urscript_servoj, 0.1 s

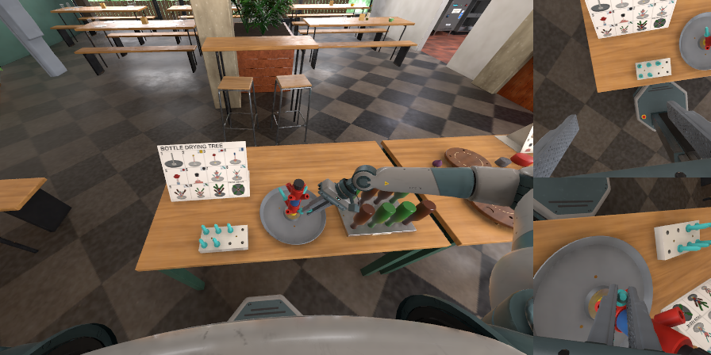R joints 70 60 -103 115 -90 38 -117, 480 -199 168, 3 57 -82, 30 78 55, 14. L joints -9 138 32 102 140 -94 31, 447 357 723, 0 0 -100, 0 -100 0, 128. Torso joints 878. Base. Camera 131 -6 819, 64 -5 -77, -7 -100 0
servoj([1.2181, 1.0554, -1.8006, 2.0061, -1.5631, 0.6578, -2.0363]) # right
rq_move(228) # right
servoj([-0.1502, 2.4050, 0.5566, 1.7754, 2.4420, -1.6393, 0.5491]) # left
rq_move(0) # left
set_torso([0.878])
set_base([0.000, 0.000, 0.0000])

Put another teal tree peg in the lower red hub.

servoj([1.1657, 1.1074, -1.7833, 1.9486, -1.4754, 0.6061, -2.2559]) # right
rq_move(255) # right
servoj([-0.1507, 2.4051, 0.5563, 1.7752, 2.4412, -1.6393, 0.5487]) # left
set_base([0.000, 0.000, -0.0001])
